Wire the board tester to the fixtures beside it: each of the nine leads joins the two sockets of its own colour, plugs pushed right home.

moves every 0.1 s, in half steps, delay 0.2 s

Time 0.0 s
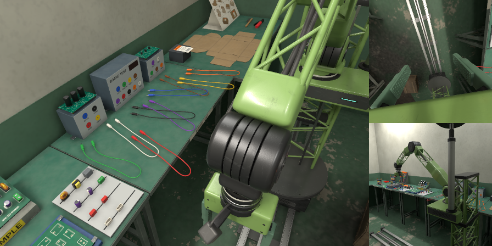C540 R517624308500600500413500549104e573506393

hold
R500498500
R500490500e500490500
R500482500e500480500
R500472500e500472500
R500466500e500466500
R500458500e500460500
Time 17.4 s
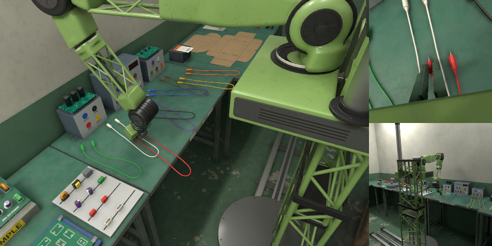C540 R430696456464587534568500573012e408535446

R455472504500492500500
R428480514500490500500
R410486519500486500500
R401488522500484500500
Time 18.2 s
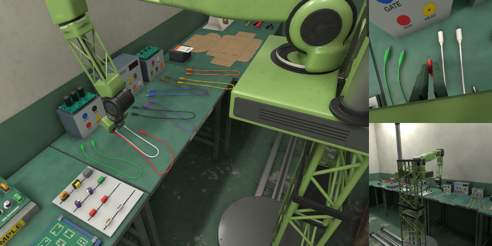C540 R396687462458587527554499584012e411518448

R437492514499490503500
R461496508500494500500
R481498503
R494500501
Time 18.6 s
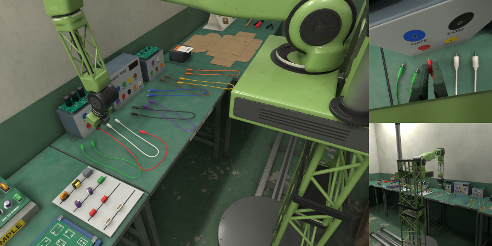C540 R384686465457587524549500587012e412516449

hold
hold
hold
hold
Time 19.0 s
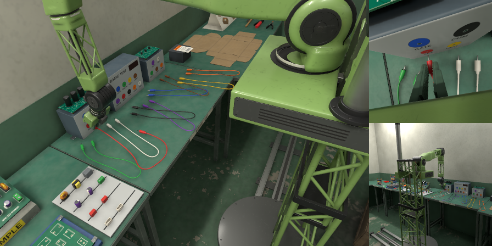C540 R384686465457587524549500587012e412516449

R496500500
R492498502500498500500
R487498505
R486500508
R484500509
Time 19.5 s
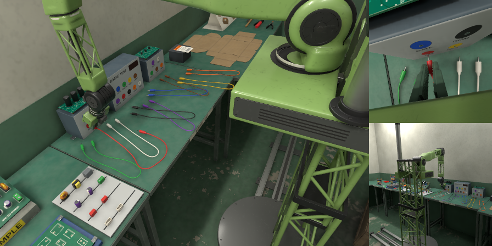C540 R382686465456587524548500588012e412515449

R482500510
R481500511
R481500510
R483500507
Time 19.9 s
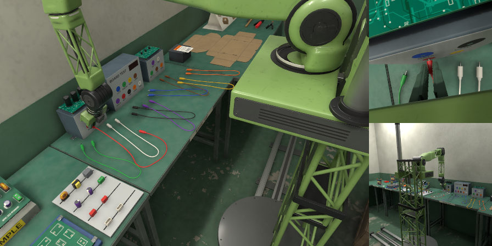C540 R379686467457587524548500588012e412515450

hold
hold
R492500502
R497500499502500504510
R499500498502500504507
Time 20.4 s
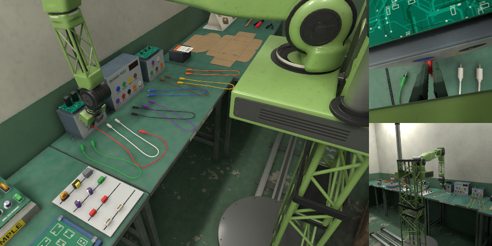C540 R379686467458588523548500588012e412515450

R502500499
hold
R502498499
R507490496
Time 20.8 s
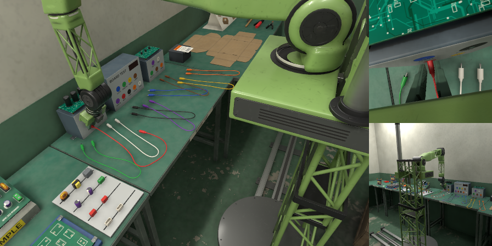C540 R379686467456587524548500588019e412516450

R517482493
R540480494
R563484495500498500500
R584494495
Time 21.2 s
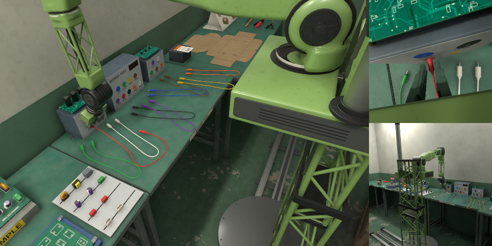C540 R382683466456587524548500588019e413513450

R597504498500496500503
R602510499500496500500
R602510499500496500500
R601508497500496500500
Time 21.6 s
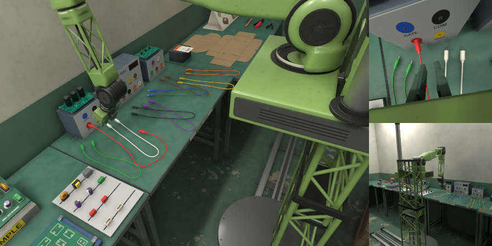C540 R400682465455586523546500589021e414514456

R601508497
R599510498500496500500
R595510499
R581508499499498498500
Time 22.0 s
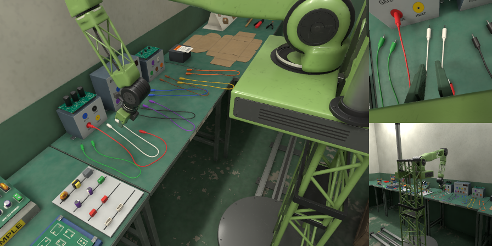C540 R425684465455586522543500590022e416522466

R563506498499498498500
R538504498500498500500
R518504499
R507502501
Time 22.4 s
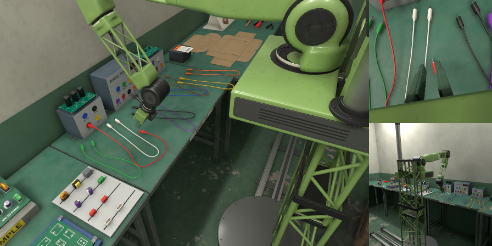C540 R439685464455587521542500591022e418529473

hold
hold
hold
R498512501500498500500
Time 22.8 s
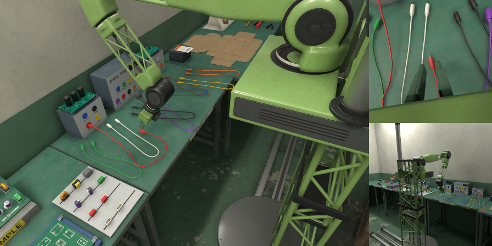C540 R440686464455587521542500591022e418530474

R495526503500494500500
R490542503
R489550504500496500495
R490540503
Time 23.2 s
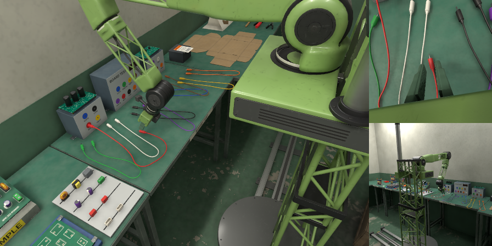C540 R439693465454587520539500592022e418535475

R493522504
hold
hold
R500500500500500500483
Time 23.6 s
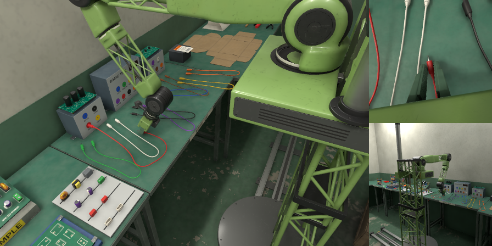C540 R437697465454587519538500592017e418540476

hold
hold
hold
hold
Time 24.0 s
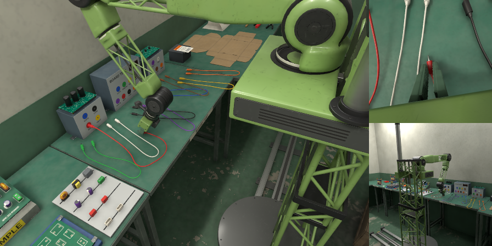C540 R437697465454587519538500592012e418540476

hold
R504492498
R509484495
R515472494
R520464491
R517468493
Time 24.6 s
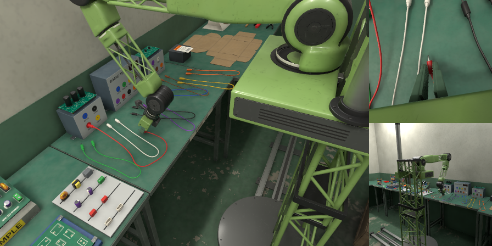C540 R440692464454587519538500592012e418537476

R511478496
R504490500
R502496499
hold
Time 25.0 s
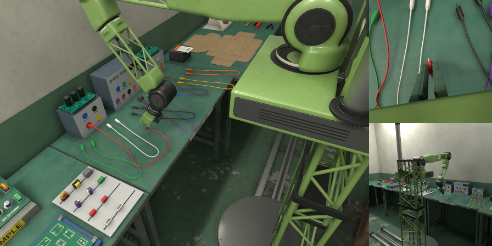C540 R442688464454587519538500592012e419534476

hold
B500499500
B500492500
B500481500
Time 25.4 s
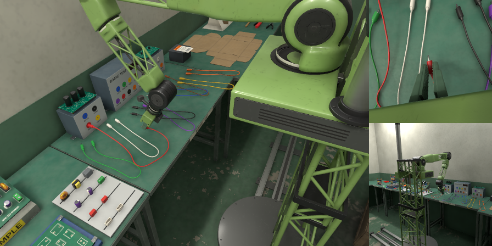C540 R442688464454587519538500592012e419534476

B500467500
B500456500
B500447500
B500443499
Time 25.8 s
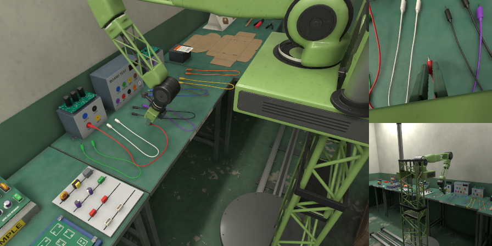C540 R448688475454587520538499592012e425534487

B500443499
B500447500
B500454500
B500464500
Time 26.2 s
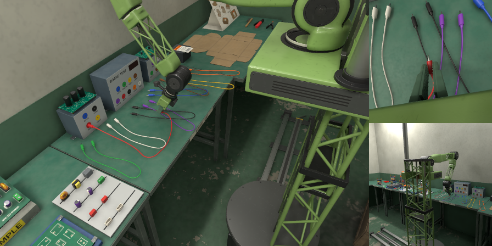C540 R460688496454587519538500592012e437534509

B500477500
B500490500
hold
hold
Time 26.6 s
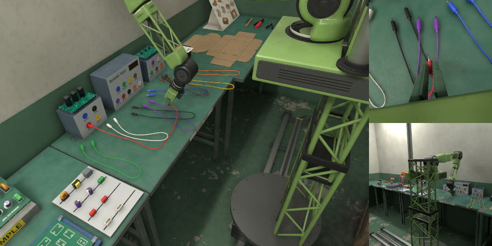C540 R465688506454587519538500592012e442534519

hold
hold
hold
R489500504
R473498508500502500500
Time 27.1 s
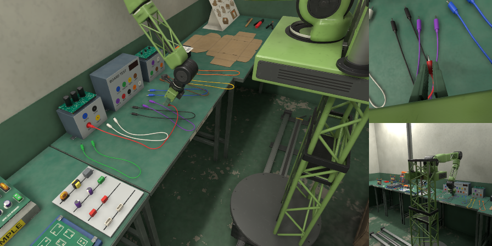C540 R465688506454587520538500592012e442534518

R449496514500504500500
R427496521500504500500
R412496527500506500500
R406494528500506500500
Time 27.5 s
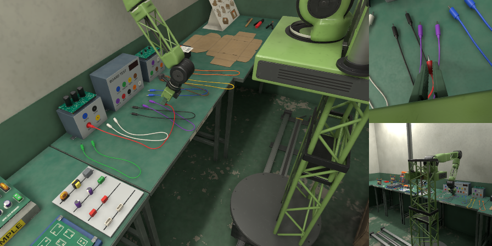C540 R455688509454586520540500592012e441527515

R403494528500506500500
R404494529500506500500
R404494529500506500500
R408492527500506500500
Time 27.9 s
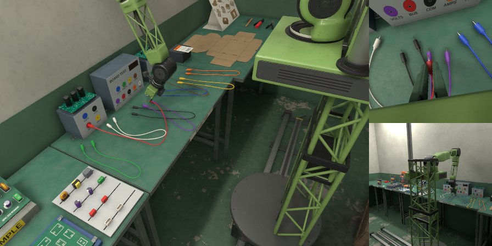C540 R434687515455587522544500590012e441519510

R424494523501506502500
R443498517
R465498510500502500500
R482498505
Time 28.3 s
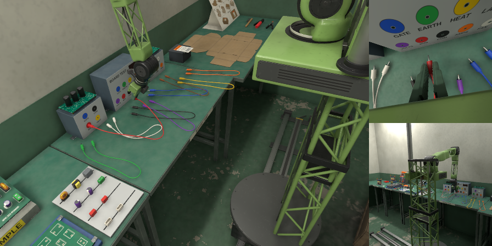C540 R417686520456586524548500588012e440516507

R494500501
hold
hold
hold
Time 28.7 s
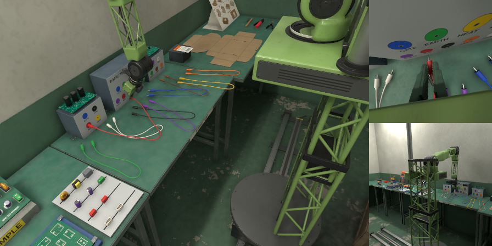C540 R415686521456587524548500588012e440516507

hold
R494500501
R490500503
R488500507
R486500508
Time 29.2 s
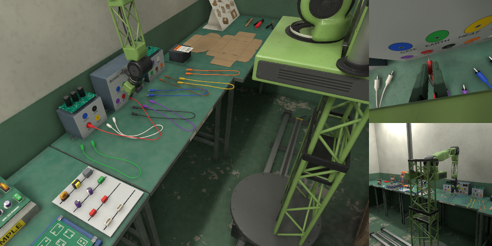C540 R414686521456586524548500588012e440516507

R484500509
R482498510
R481498511
R481498511
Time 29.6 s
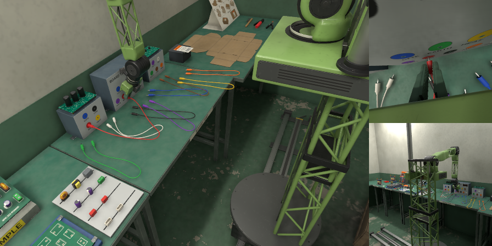C540 R411686523457587524548500588012e440515507

R482498510
hold
hold
R493498504
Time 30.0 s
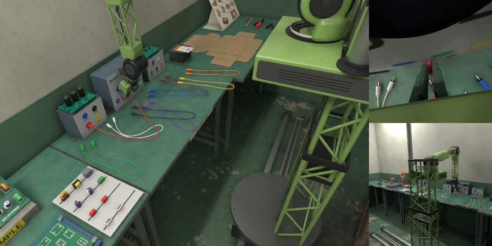C540 R410686524457587524548500588012e440515507

R498498501502500504510
R500498500502500504507
hold
hold
R502500499
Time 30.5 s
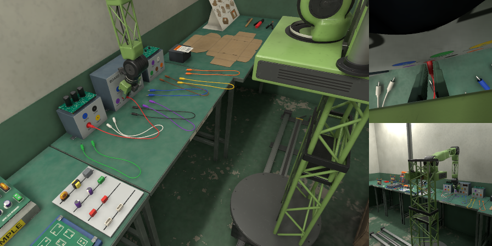C540 R410686524456587524548500588019e440515507

R507490496
R518480490
R541480484500502500500
R565488478500506500500
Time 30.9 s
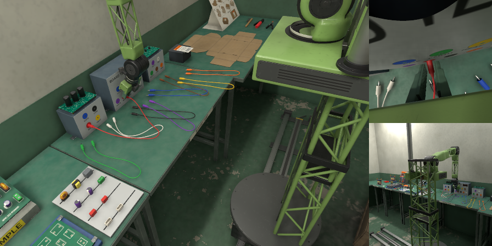C540 R411684523456586524548500588019e440513507

R585500472500508500500
R593510470500508500503
R584518475500508500500
R565518481500506500500
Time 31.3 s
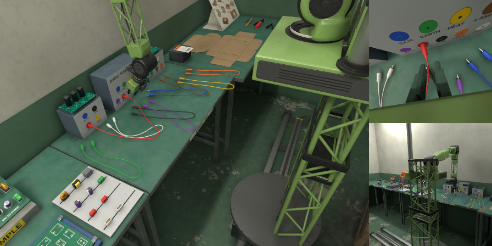C540 R426682518457586526552500586019e440514506

R539512488
R519506494501502497500
R506504499
R502502499500500500500
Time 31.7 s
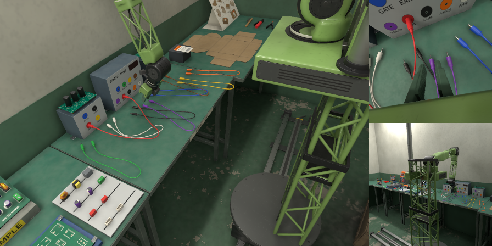C540 R438685514458586528555500583022e439519506

hold
hold
hold
hold
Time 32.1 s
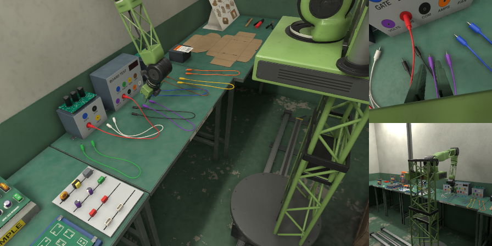C540 R438686514458586528555500583022e439519506

hold
R497500499
hold
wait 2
R498510501
